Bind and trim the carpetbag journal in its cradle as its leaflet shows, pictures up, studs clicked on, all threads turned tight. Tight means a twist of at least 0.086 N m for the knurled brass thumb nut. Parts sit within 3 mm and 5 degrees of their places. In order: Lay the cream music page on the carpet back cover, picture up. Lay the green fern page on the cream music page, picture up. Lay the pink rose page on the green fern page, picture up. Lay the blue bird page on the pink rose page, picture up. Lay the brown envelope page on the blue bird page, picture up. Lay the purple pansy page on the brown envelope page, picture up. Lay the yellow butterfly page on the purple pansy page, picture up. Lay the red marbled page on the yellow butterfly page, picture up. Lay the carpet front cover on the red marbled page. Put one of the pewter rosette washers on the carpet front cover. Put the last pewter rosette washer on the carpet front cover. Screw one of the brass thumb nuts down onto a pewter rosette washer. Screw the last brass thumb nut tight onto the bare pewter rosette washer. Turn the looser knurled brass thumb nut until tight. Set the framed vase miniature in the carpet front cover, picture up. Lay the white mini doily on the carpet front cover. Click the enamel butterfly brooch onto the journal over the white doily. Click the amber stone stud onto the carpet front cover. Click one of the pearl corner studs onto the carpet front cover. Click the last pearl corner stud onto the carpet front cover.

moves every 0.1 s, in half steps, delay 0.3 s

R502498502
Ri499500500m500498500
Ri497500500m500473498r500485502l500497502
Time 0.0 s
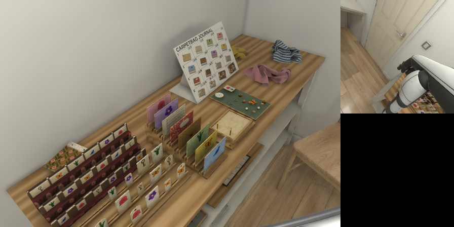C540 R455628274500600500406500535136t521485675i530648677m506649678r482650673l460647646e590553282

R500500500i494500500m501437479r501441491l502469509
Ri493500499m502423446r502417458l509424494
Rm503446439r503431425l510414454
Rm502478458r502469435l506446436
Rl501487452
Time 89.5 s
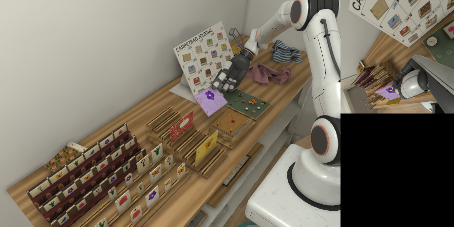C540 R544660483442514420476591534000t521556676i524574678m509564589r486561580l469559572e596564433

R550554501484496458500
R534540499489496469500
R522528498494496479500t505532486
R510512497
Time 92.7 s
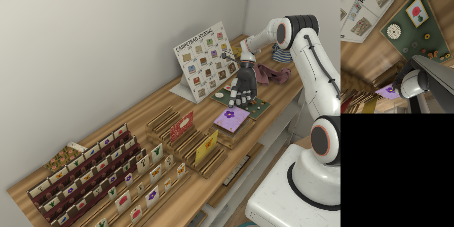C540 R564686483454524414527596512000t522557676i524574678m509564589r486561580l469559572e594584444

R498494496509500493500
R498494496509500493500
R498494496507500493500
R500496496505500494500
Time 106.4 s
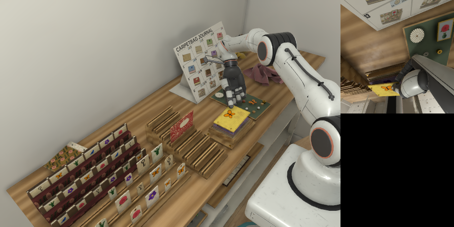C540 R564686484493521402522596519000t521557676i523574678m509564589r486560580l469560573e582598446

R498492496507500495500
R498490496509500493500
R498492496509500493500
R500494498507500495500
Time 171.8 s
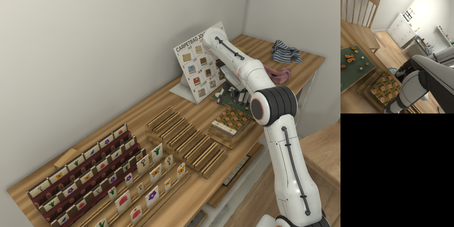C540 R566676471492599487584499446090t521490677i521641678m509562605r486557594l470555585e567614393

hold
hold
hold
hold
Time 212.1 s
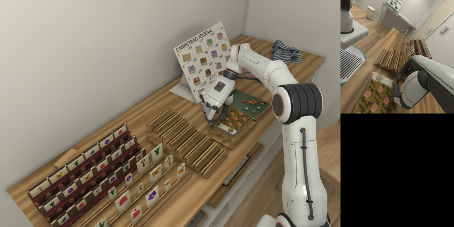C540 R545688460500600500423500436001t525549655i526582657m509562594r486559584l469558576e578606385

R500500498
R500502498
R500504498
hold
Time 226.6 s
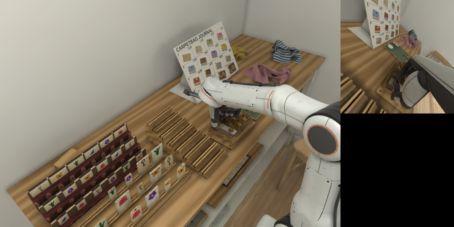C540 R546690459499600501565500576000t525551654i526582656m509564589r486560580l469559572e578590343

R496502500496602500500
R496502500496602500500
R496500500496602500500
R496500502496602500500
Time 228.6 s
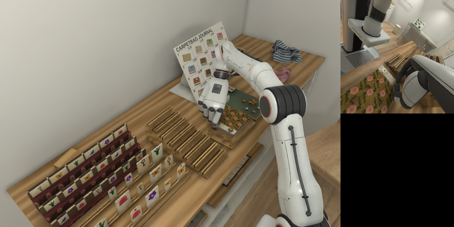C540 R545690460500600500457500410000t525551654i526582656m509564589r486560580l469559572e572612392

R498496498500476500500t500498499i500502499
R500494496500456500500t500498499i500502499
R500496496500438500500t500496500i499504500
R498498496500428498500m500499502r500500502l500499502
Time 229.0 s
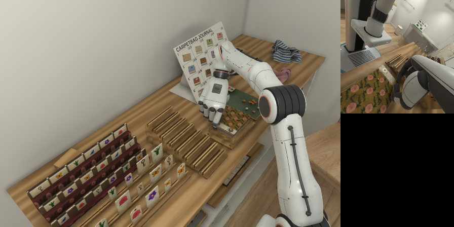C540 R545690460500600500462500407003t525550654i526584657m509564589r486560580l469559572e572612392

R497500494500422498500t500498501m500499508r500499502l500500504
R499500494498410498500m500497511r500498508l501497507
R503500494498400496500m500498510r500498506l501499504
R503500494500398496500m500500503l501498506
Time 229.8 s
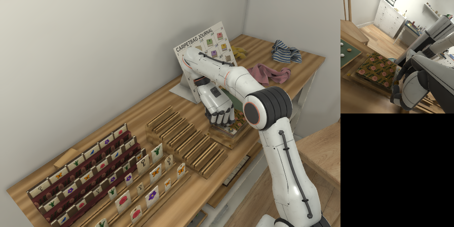C540 R545689459499600500575501433008t525546654i525588657m509561600r486557588l469556581e560610386

R502496496502396498500m500501502r500500503
R504498498502398500500
R504498498502398500500
R502496498504402500500
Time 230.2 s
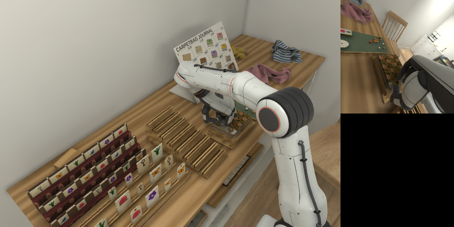C540 R546689459500600499600500506008t525546654i525588657m509561604r486557592l469555584e563599369

R502496498504404502500
R502496498502414502500
R502498498502422502500
R502498500504432502500
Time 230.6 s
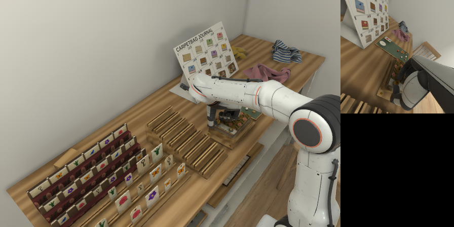C540 R546689459501600499568501573008t525546654i525588657m509561605r486557593l469555585e574591350

R502496500504446504500
R502496500502456504500
R502498500502460502500
R502500500502460502500
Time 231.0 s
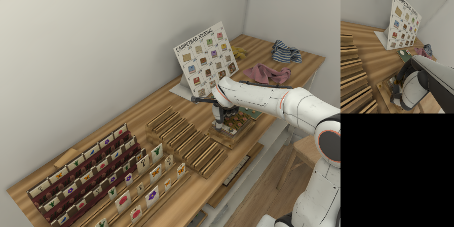C540 R546689459501600499518501598008t525546654i525588657m509561605r486557593l469555585e582589338

R502498500502462502500
R502498502502462502500
R500498502502462502500
R500498502500464502500
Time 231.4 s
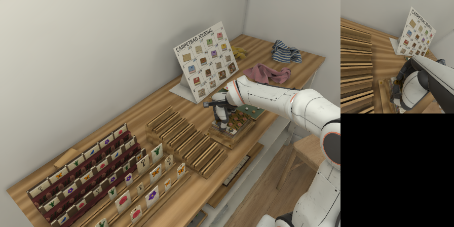C540 R547689459501600499487501599008t525546654i525588657m509561605r486557593l469555585e583589335

R500498500500462502500
R500500500500460504500
R500500502500458504500
R500498502500452502500
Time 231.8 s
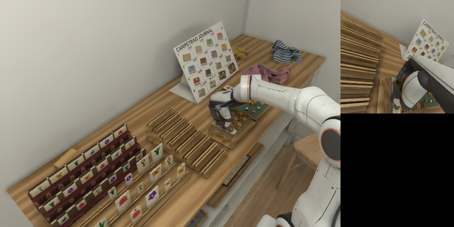C540 R547689460501600500459501591008t525546654i525588657m509561605r486557593l469555585e583589336

R498498502500450502500
R500500502500448502500
R500502502498440502500
R498500502498428502500
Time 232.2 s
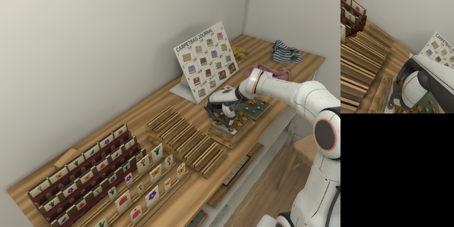C540 R546689460501600501431500572008t525546654i525588657m509561605r486557593l469555585e583590342

R498502502498418502500
R496502500496410502500
R496502500496412502500
R498502500496430500500
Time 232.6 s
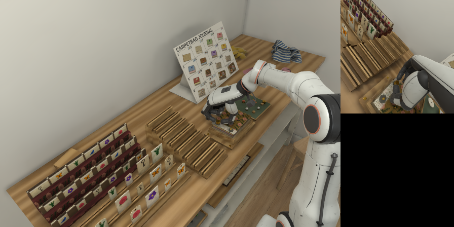C540 R546689461501600502405500530008t525546654i525588657m509561605r486557593l469555585e582592354

R498502500496450500500
R498502500496476500500
R500500498496494500500
hold
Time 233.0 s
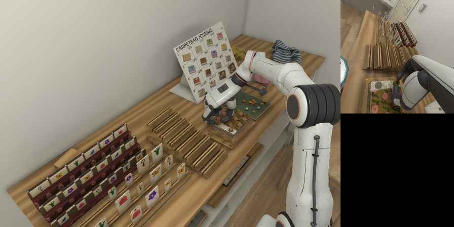C540 R545690461500600502404501472008t525546654i525588657m509561605r486557593l469555585e581598373

hold
hold
hold
R502500498
hold
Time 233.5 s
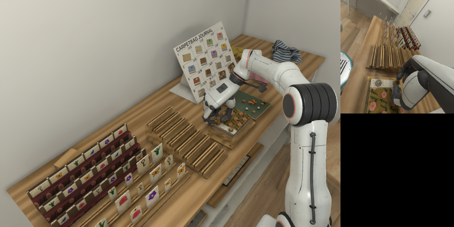C540 R545690461500600500406500466008t525546654i525588657m509561605r486557593l469555585e581600377

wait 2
Rt500504500i501495500
R502498500t500505500
R502498500500502500500i501494499
R502500498t500503500i500498499
Ri500500499
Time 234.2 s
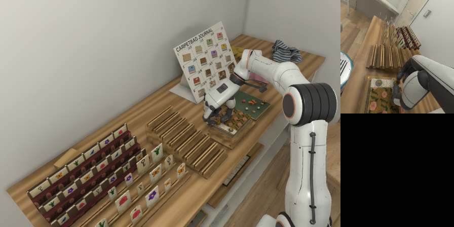C540 R545690461500600500406500466007t525546654i525587657m509561605r486557593l469555585e581600377

R502498498500502500500t500499500i500498499
R502498498500504500500t501502498i501493497m500500497r499500498l501501497
R502498498502508500500t501506496i502489495m500500495r499500496l501501496
R502498500502524500500t501508496i502489495r500500496
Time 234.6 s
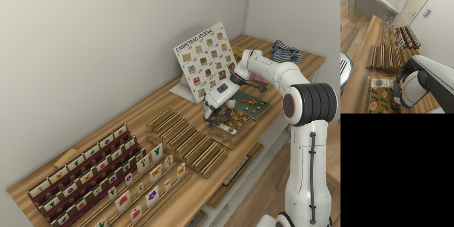C540 R546690461500600500406500467001t524551655i526585657m509562605r486557593l469555585e581600377

R504498500500544500500t501508497m500500495r500500496l501501496
R504496498500570500500m500500496r500501496
R506496499502588500500m500500496r500501496l501501497
R506498497504588500500m500500496r500501496l500501497
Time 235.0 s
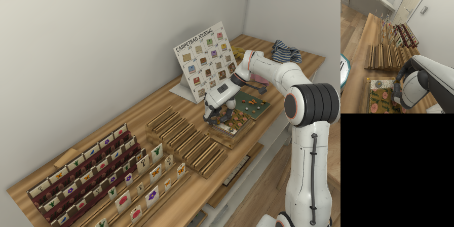C540 R546690461500600500403500476000t525551653i526582656m509562601r486557590l470556581e581599374

R506498497504582500500m500500496r500501496l500501497
R504498496504574500500m500500496r500501496l500501497
R504498496504562498500m500501496r499501497l500501497
R504498496504552498500
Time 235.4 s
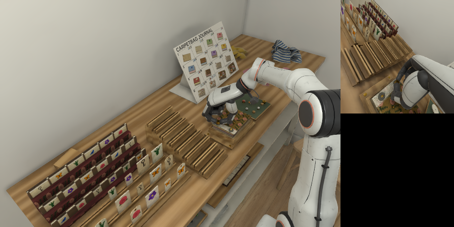C540 R546690461500600498406501534000t525552654i526583656m509562595r486558585l470558577e582593358

R504498496504548498500m500502498r499502498l500501498
R504498496502546498500
R502498496502542498500
R502498496502538498500
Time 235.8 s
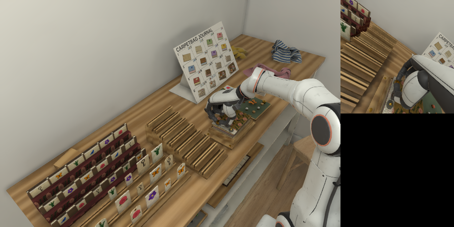C540 R547690460500600499433501574000t525552654i526583656m509563590r486559581l469559573e582590344

R502500496502538500500
R502500496502538500500
R502500496500536498500
R500498496500536498500
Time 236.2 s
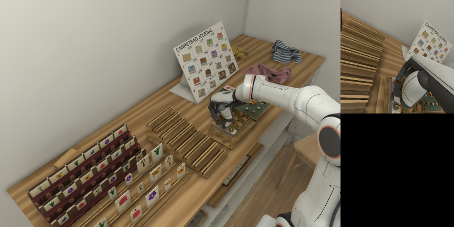C540 R547690460500600499461501592000t526552654i526583656m509564589r485560580l469560572e583589337

R500500496500540498500
R500500496500542498500
R500500498500542498500
R502498498500542500500
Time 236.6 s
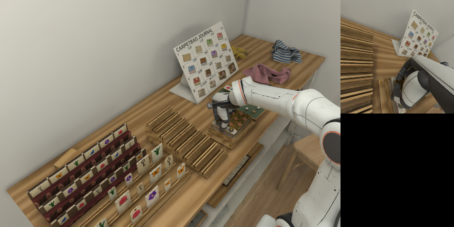C540 R547690460500600500488500599000t525552654i526583656m509564589r485560580l469560572e583589335

R500498496500550500500
R500500496500568498500
R500500498500582498500
R498500498498590498500
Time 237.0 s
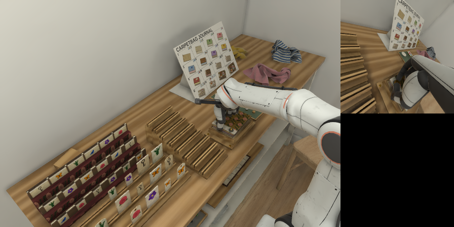C540 R547690459499600500520500598000t525552654i526582656m509564589r485560580l469560572e583589336

R498500498496594498500
R496502500496598498500
R496502500496600498500
R496502500496602500500
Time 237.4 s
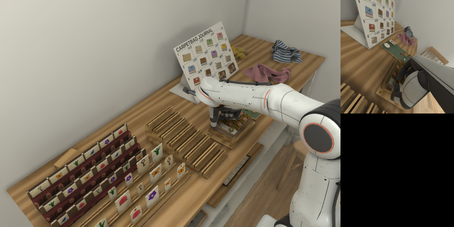C540 R547690459499600501572500570001t525551654i526581656m509564589r485560580l469560572e576591347

R498502502498602500500
R498502502496602500500
R498502502496602502500
R498502504498602502500
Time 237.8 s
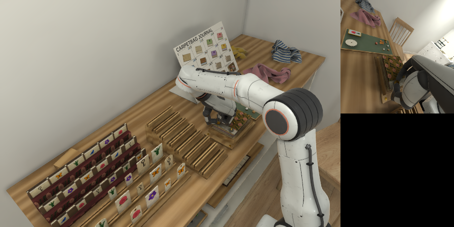C540 R546690459500600501600500501001t525551654i526581656m509564589r485560580l469560572e564598367

R498500504498602502500
R500500502498602504500
R502500504500600504500
R502498504500592504500
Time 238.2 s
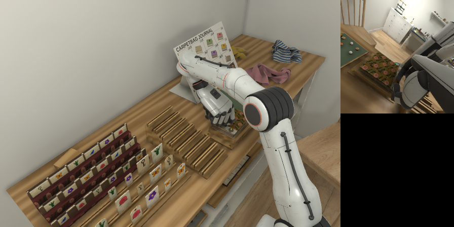C540 R545690459501600501571500430001t524551654i526582656m509564589r485560580l469560572e559610385

R504498502500582504500
R504498502502572504500
R504496502502562504500
R502496502503544506500
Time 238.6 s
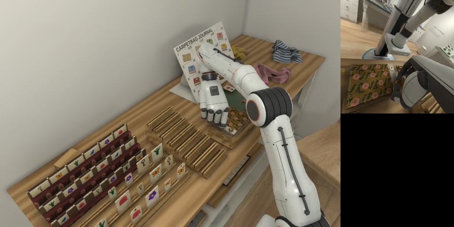C540 R545690460502600500504500400001t524551654i526582656m509564589r485560580l469560572e565615394

R502498502503520506500
R502496500
R502496500502500502500
hold
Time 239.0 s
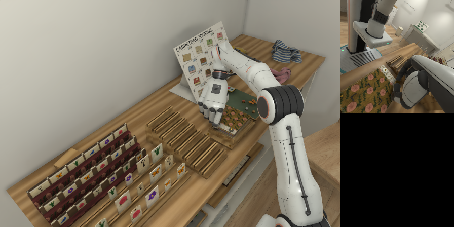C540 R545690460502600499459500409000t524551654i526582656m509564589r485560580l469560572e572613393

hold
R502498500502498502500t501504498i501494497
Rt500501500i500499500
R502496500500496500500t500499500i500501500
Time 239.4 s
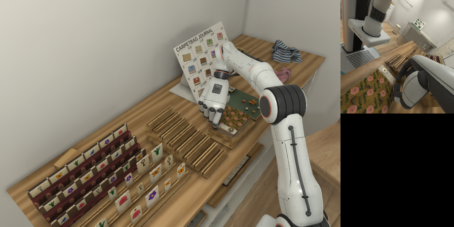C540 R545690460501600499457500410000t524551654i526582656m509564589r485560580l469560572e572612392

R502494500500492500500t500498500i500501500
R500494498500474502500t500497500i500501499
R500496496500456502500t500497500i500502499
R498498496500440500500t500497500i500503499
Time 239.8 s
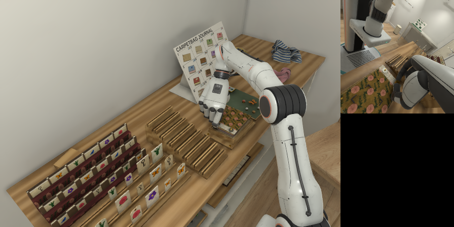C540 R545690460501600500459500409003t524550654i526584657m509564589r485560580l469560572e572612392

R498500496500428498500
R496500496500420498500m500499505r500499502l501498503
R499500494500410498500m500499508r500499505l500498505
R501500492500400498500t500499501m500500508r501496507l500497508
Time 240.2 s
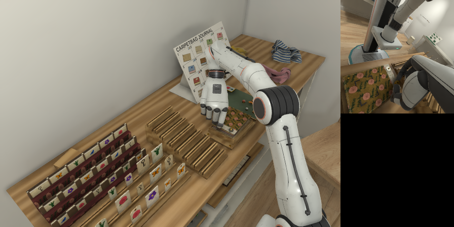C540 R545689460499600500494500400007t524547654i526587656m509564589r485560580l469560572e569614394

R501498492498396496500m500500508r501498508l500499505
R501498494500396496500i499500500m500499507r500500505l501501504
R503498494500398498500m500500503r499501505l501500502
R503496494500398498500m500500503r500500503l501500502
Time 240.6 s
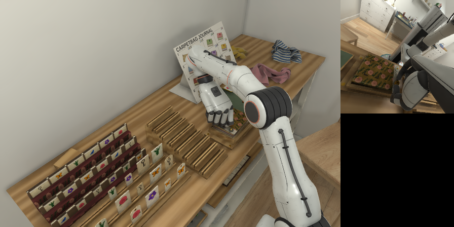C540 R545689460498600500560501420009t524546654i526588656m509563598r486557586l468557579e561612389

R502498496502396498500r500500503l500499502
R502498496502396498500r500499502
R502496496502398500500m500499502l500499502
R504496498502400500500l501499501
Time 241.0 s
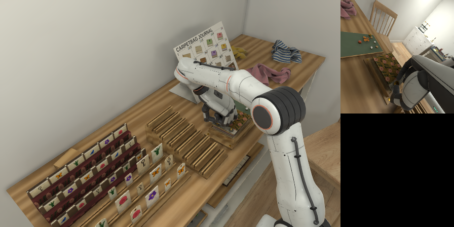C540 R546690459499600499599501486009t524545655i525588656m509562603r486558592l469557582e561602374

R504498498502400500500l501499501
R502498498502404502500
R502496498504414502500
R500496498504422502500
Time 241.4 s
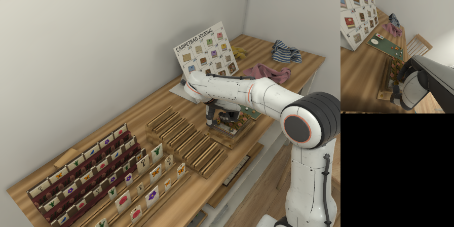C540 R547690459501600499580500560008t524545655i525588656m509561606r486557594l469556584e571593354

R500498498502434504500
R502498500502448504500
R502498500504458502500
R500498500504460502500
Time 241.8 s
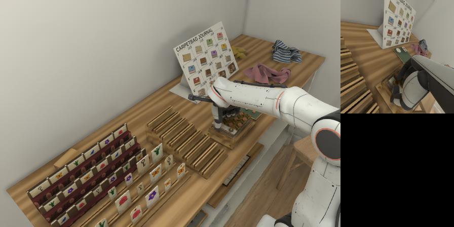C540 R547690459501600499528501596008t524545655i525588656m509561606r486557594l470555584e581590339

R500498500502460502500
R502498502500460502500
R502498502500462502500
R502498502502464504500
